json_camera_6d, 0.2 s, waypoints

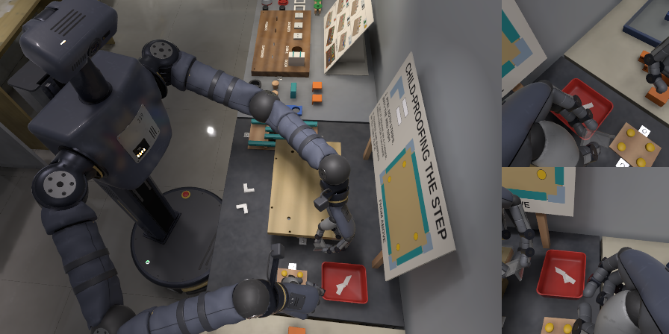R 133 289 811, 15 5 99, 93 32 -16, 0, tips 17 36 106, 18 58 108, 6 44 74, -10 40 66, -22 39 59. L 192 205 859, -40 66 64, -78 -61 14, 12, tips 15 -33 124, 24 -60 125, 6 -61 125, -11 -43 56, -22 -42 51. Base. Camera 1035, -7 -53 -85
{"right": {"position": [0.133, 0.289, 0.811], "rotation": [0.326, -0.945, 0.002, 0.933, 0.322, -0.162], "gripper": 0.000, "thumb": [0.017, 0.036, 0.106], "index": [0.018, 0.058, 0.108], "middle": [0.006, 0.044, 0.074], "ring": [-0.010, 0.040, 0.066], "little": [-0.022, 0.039, 0.059]}, "left": {"position": [0.192, 0.205, 0.859], "rotation": [-0.482, 0.439, -0.759, -0.778, -0.612, 0.140], "gripper": 0.012, "thumb": [0.015, -0.033, 0.124], "index": [0.024, -0.060, 0.125], "middle": [0.006, -0.061, 0.125], "ring": [-0.011, -0.043, 0.056], "little": [-0.022, -0.042, 0.051]}, "base": [0.000, 0.000, 0.000]}

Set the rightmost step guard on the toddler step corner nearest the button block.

{"right": {"position": [0.084, 0.277, 0.805], "rotation": [0.066, -0.968, 0.240, 0.994, 0.042, -0.103], "gripper": 0.000, "thumb": [0.017, 0.036, 0.106], "index": [0.018, 0.058, 0.108], "middle": [0.006, 0.044, 0.074], "ring": [-0.010, 0.040, 0.066], "little": [-0.021, 0.039, 0.059]}, "left": {"position": [0.167, 0.195, 0.864], "rotation": [-0.748, 0.345, -0.567, -0.568, -0.774, 0.279], "gripper": 0.000, "thumb": [0.017, -0.044, 0.121], "index": [0.022, -0.051, 0.122], "middle": [0.006, -0.057, 0.123], "ring": [-0.010, -0.042, 0.056], "little": [-0.022, -0.042, 0.051]}, "base": [0.000, 0.000, 0.000]}
